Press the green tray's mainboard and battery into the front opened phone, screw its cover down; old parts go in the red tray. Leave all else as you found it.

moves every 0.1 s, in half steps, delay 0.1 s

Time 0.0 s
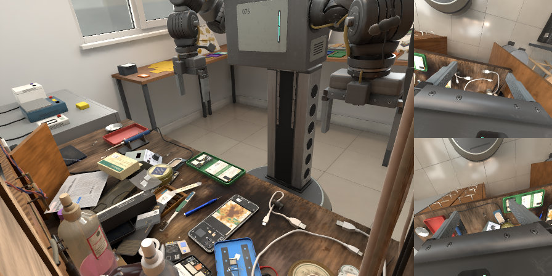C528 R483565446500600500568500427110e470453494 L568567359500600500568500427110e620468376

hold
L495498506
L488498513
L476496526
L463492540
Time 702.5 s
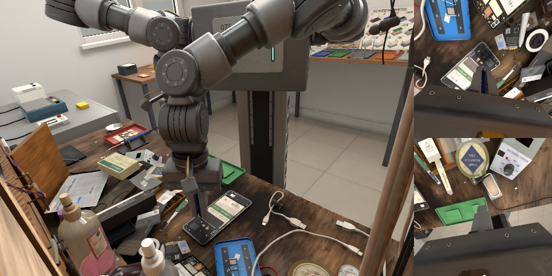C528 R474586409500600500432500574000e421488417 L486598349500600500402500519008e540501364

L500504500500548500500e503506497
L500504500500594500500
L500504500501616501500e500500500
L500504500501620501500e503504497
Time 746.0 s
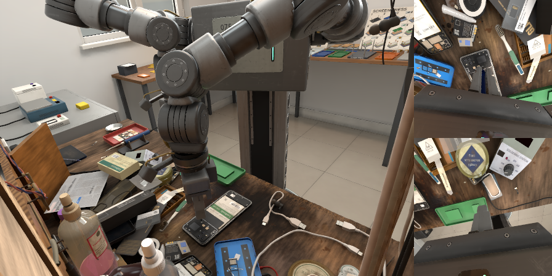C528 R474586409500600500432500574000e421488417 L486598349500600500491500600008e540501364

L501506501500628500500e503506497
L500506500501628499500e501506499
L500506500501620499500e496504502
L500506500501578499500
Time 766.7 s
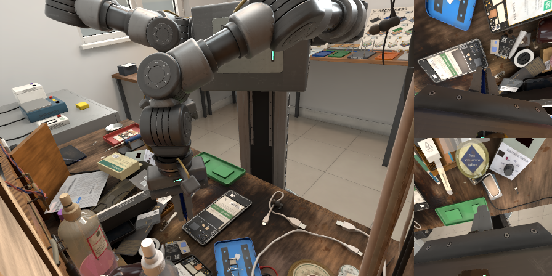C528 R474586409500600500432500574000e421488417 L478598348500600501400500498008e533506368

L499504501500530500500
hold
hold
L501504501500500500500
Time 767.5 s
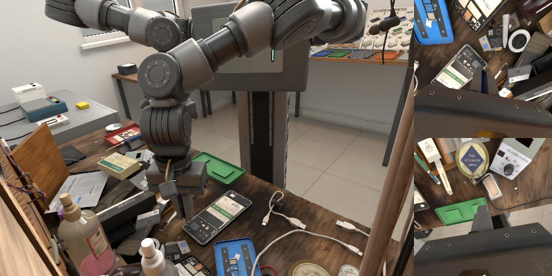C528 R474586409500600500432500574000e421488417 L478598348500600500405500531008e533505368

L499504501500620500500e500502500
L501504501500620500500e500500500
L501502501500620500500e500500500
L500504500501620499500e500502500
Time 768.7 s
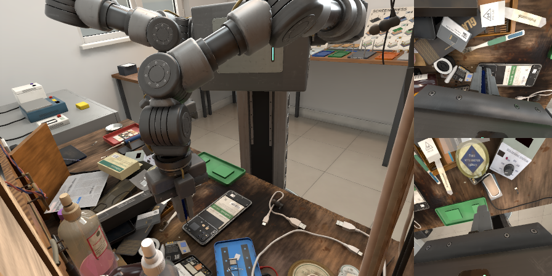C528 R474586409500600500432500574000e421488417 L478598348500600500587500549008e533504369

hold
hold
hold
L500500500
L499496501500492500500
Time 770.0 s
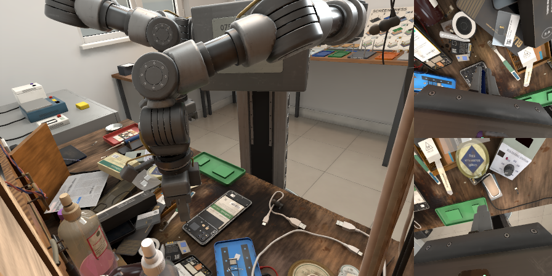C528 R474586409500600500432500574000e421488417 L478598348500600500481500598008e533511367

L500498500500382500500e500498500
L500500500500382500500e500504500
L500502500500382500500e500502500
L500500500500382500500e500498500
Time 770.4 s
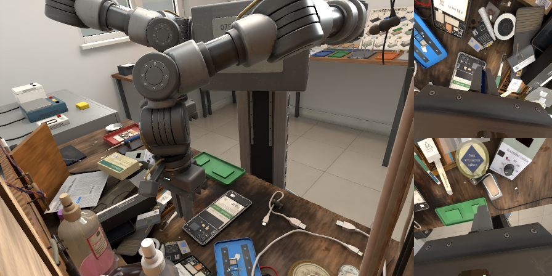C528 R474586409500600500432500574000e421488417 L478598348500600500414500551008e534511367

L500498500500382500500e499498501
L501500501500382500500e501502499
L500500500500380500500e500502500
L500500500500382500500e500500500
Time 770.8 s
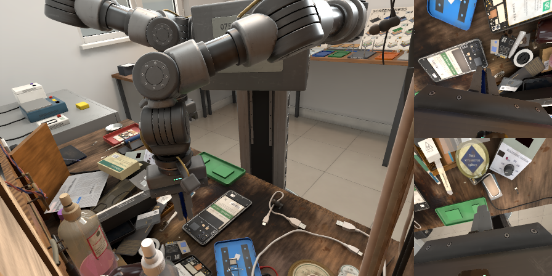C528 R474586409500600500432500574000e421488417 L478598348500600500409500459008e534511367

L500500500500384500500e499500501
L500498500500382500500e500498500
L500500500500380500500e500500500
L500500500500382500500e500500500
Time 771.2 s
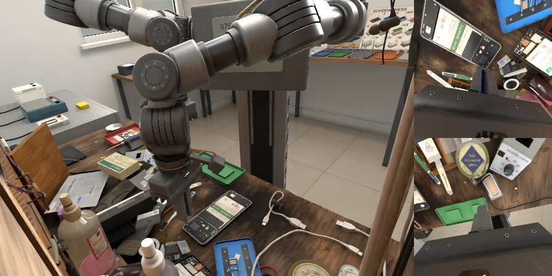C528 R474586409500600500432500574000e421488417 L478598348500600500459500409008e534511367

L500500500500382500500e500500500
L501500501500382500500e499500501
L501500501500382500500e499500501
L500498500500390500500
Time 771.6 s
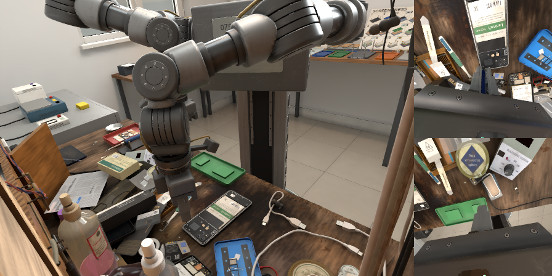C528 R474586409500600500432500574000e421488417 L478598348500600499551499414008e534511367

L500502500500428500500e499504501
L500506500
hold
hold
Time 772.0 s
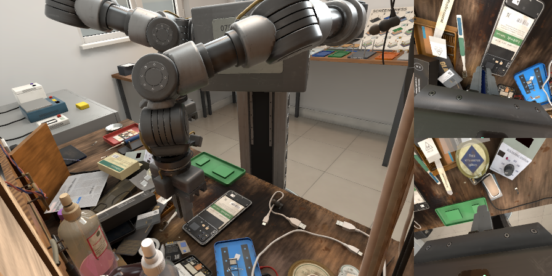C528 R474586409500600500432500574000e421488418 L478598348500600500575499434008e533512367

hold
L500504500501508501500
L500504500500516500500
L500504500500522500500
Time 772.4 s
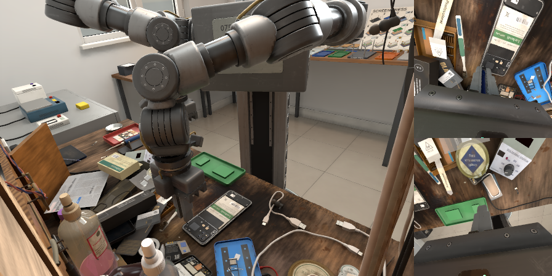C528 R474586409500600500432500574000e421488418 L478598348500600500573500431008e534512367

L500506500500530500500
L500506500500558500500
L500506500500590500500
L500506500500608500500
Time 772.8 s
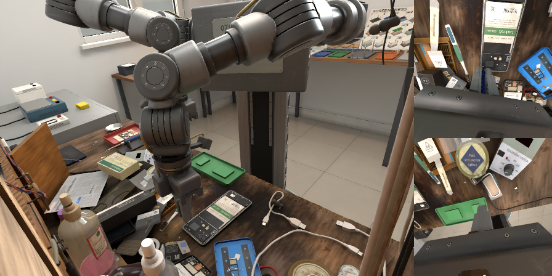C528 R474586409500600500432500574000e421488418 L478598348500600500539500408008e534509367

L500506500500612500500
L500506500500612500500
L500506500500614500500e497494503
L500506500500614500500e496504502
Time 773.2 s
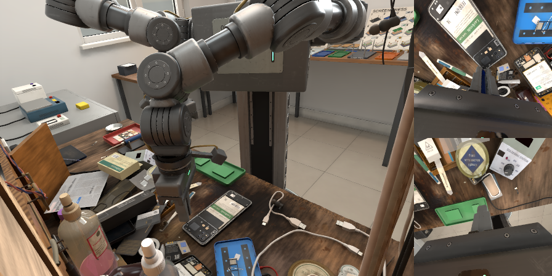C528 R474586409500600500432500574000e421488418 L478598348500600500463500407008e533506368

L500506500500612500500e497508500
L500506500500612500500
L500506500500614500500e499500501
L500506500500614500500e501502499
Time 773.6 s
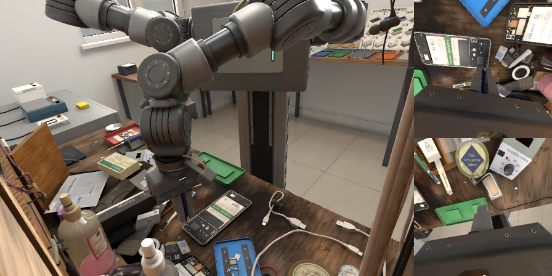C528 R474586409500600500432500574000e421488417 L478598348500600500408500462008e533505368

L500506500500606500500e499510499
L500506500500568500500
L500506500500528500500
hold
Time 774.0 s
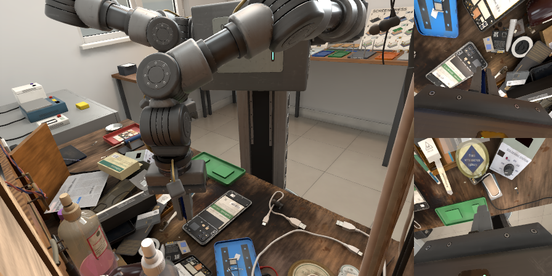C528 R474586409500600500432500574000e421488417 L478598348500600500400500510008e533506368

hold
hold
hold
hold
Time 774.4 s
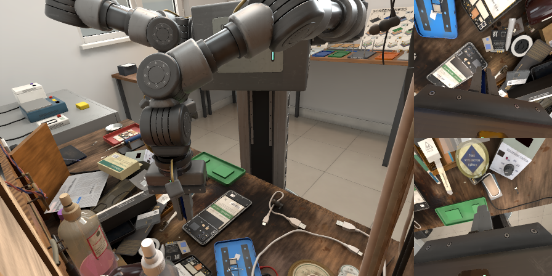C528 R474586409500600500432500574000e421488417 L478598348500600500401500511008e533506368

L500506500500548500500e500502500
L500506500500594500500e500504500
L500506500500618500500e500502500
L500506500500618500500e500500500
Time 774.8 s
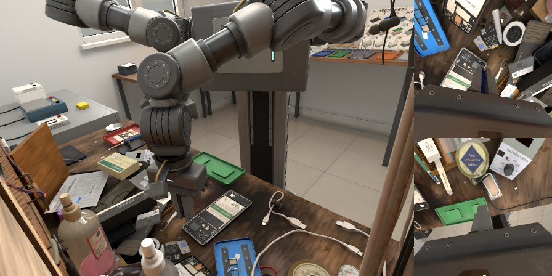C528 R474586409500600500432500574000e421488417 L478598348500600500419500559008e533506368

L500506500500620500500e496506502
L500504500500620500500e497510500
L500506500500620500500e496506502
L500506500500620500500e500500500
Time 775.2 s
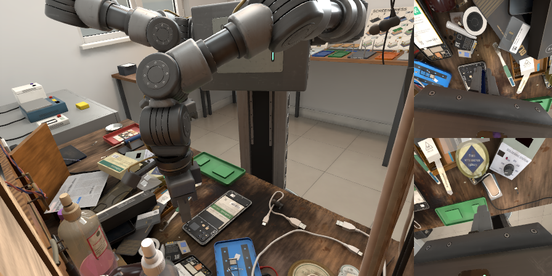C528 R474586409500600500432500574000e421488417 L478598348500600500489500599008e533506368

L499506501500622500500e500502500
L500506500501622499500e500504500
L500506500501618499500e500502500
L500506500501612499500
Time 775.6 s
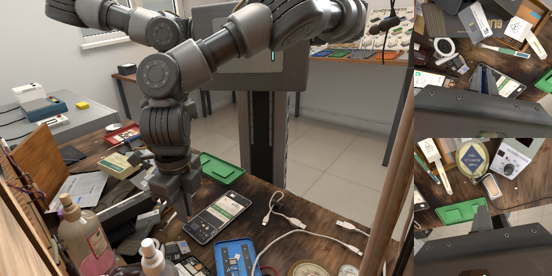C528 R474586409500600500432500574000e421488417 L478598348500600500560500580008e533506369

L501506501500572500500
L501506501500530500500
hold
hold
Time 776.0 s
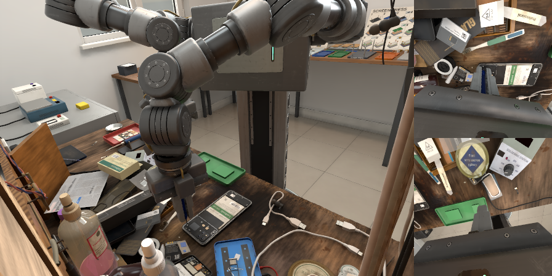C528 R474586409500600500432500574000e421488417 L478598348500600499588500548008e533504369

hold
L501500501
L501496501501494499500
L500496500501454501500
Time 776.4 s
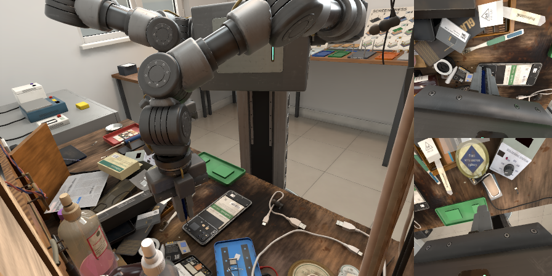C528 R474586409500600500432500574000e421488417 L478598348500600500588500548008e533504369

L499498499500410500500
L500500500500386500500
L499500501500382500500
L500500500500382500500
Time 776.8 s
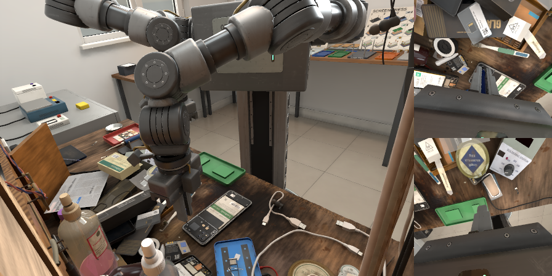C528 R474586409500600500432500574000e421488417 L478598348500600500533500594008e533509368

L503500500500382500500e504518496
L501500501500382500500e503506497
L500498500500382500500e501500499
L499498499500382500500e500496500
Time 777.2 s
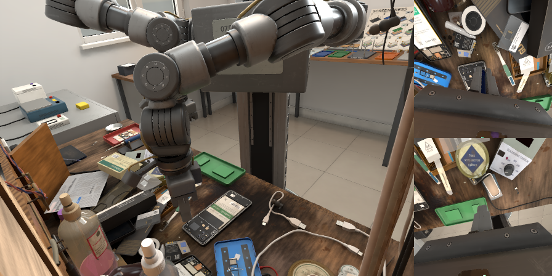C528 R474586409500600500432500574000e421489418 L478598348500600501460499592008e534511367

L500502500500382500500e499500501
L500498500500382500500
L500498500500380500500e501502499
L501502501500382500500e499500501
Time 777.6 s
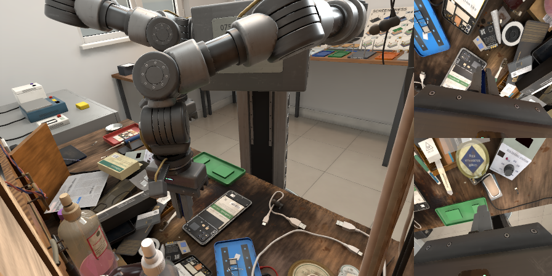C528 R474586409500600500432500574000e421488417 L478598348499600500402499522008e534511366

L500500500500382500500e497498503
L500500503500382500500e499500501
L501500501500380500500e499502501
L500500500500380500500e499500501
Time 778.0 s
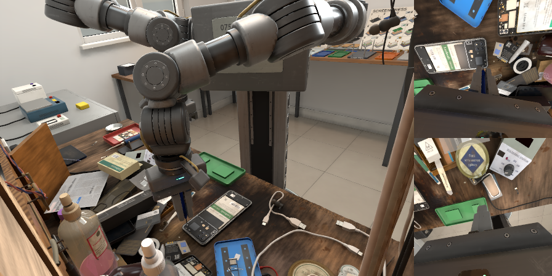C528 R474586409500600500432500574000e421488417 L478598348500600500419500442008e534511367

L500500500500382500500e500496500
L500500500500384500500e501498499
L500498500500382500500e501498499
L501500499501380501500e500502500
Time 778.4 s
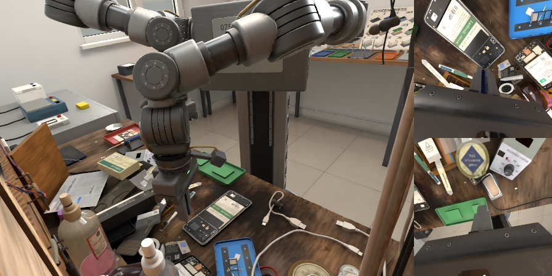C528 R474586409500600500432500574000e421488417 L478598348500600499479499402008e534511367

L500500500501382501500e499502501
L500500500500382500500e500500500
L501500501500390500500e499500501
L501502501500428500500
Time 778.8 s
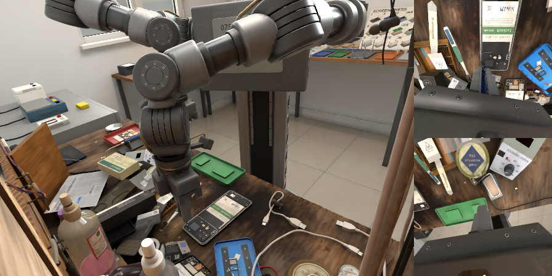C528 R474586409500600500432500574000e421488417 L478598348500600499559500419008e534511367

L500506500
L500506500500494500500
hold
hold
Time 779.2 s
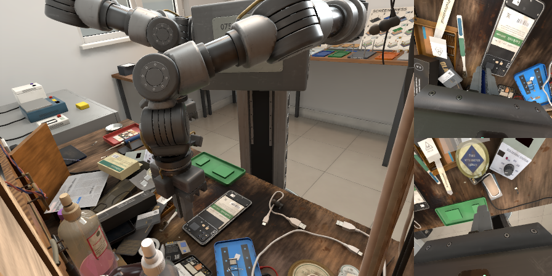C528 R474586409500600500432500574000e421488417 L478598348500600500575500434008e534512367

L500500500
L501498499
hold
hold
L500500500
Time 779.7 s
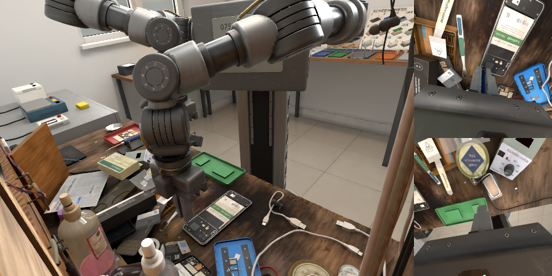C528 R474586409500600500432500574000e421488417 L478598348500600500575500434008e534512367

L500502500
L500504500
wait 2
L500504500500508500500
L500504500500516500500
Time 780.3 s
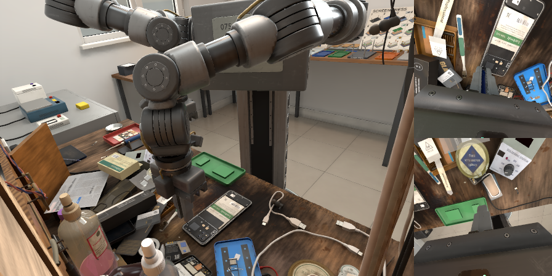C528 R474586409500600500432500574000e421488417 L478598348500600500575500434008e534512367

L500504500500522500500
L500506500500530500500e500490503
L499506501500560500500
L499506501500590500500
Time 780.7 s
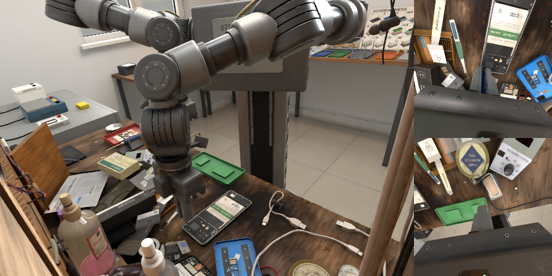C528 R474586409500600500432500574000e421488417 L478598348500600500561500421008e534510367

L500506500500608500500
L500506500500612500500
L500506500500612500500e499490501
L500506500500612500500e497502500
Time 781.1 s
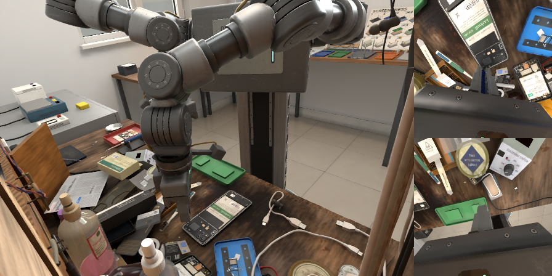C528 R474586409500600500432500574000e421488418 L478598348499600500481500402008e534506368

L500506500500612500500e497504500
L499506501500612500500e500504500
L499506501499614499500e499504501
L500506500500614500500e500504500
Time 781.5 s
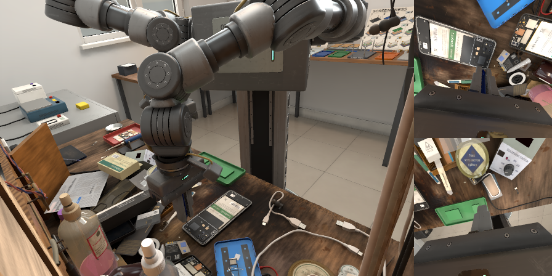C528 R474586409500600500432500574000e421488417 L478598348499600500423500436008e533506368

L500506500500614500500e496504502
L500506500500606500500e501502499
L499506501500568500500
L499506501500528500500
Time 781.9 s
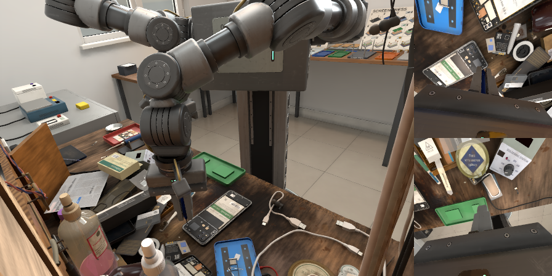C528 R474586409500600500432500574000e421488417 L478598348500600500400500505008e533506368

hold
hold
hold
L500506500500548500500e503506497
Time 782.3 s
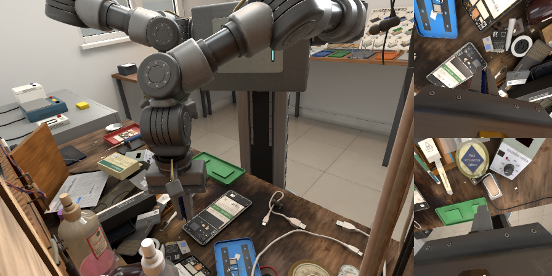C528 R474586409500600500432500574000e421488417 L478598348500600500401500510008e533505368

L500506500500594500500e499510499
L500504500500618500500e497508500
L501506501500620500500e500500500
L501506501500622500500e500500500
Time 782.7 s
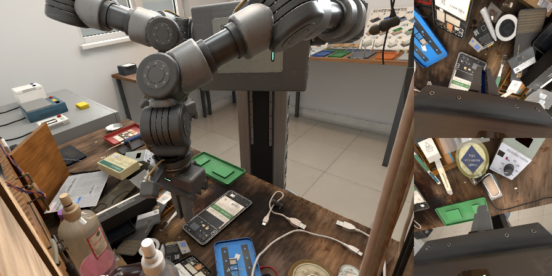C528 R474586409500600500432500574000e421488417 L478598348500600500425500566008e533506368

L501506501501622499500e496508502
L501506501501620499500e496508502
L501506501501620499500e500502500
L501506501500620500500e500500500
